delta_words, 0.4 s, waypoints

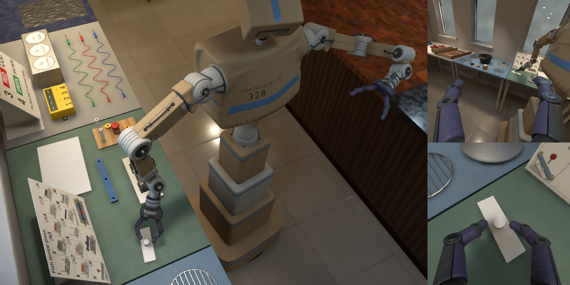R -228 1484 682, -16 77 -62, -97 0 25, 38, tips 0 -28 146, 0 27 146. L 637 1079 1066, -70 14 -70, -71 -19 68, 126, tips 0 75 146, 0 -74 147. Base. Camera 1528, 2 78 62, 100 -3 0

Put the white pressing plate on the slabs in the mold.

R left 2 down 14 near 7 ccw 1 open 1t500500500i500500500 L right 0 tipaway 0 B500500500
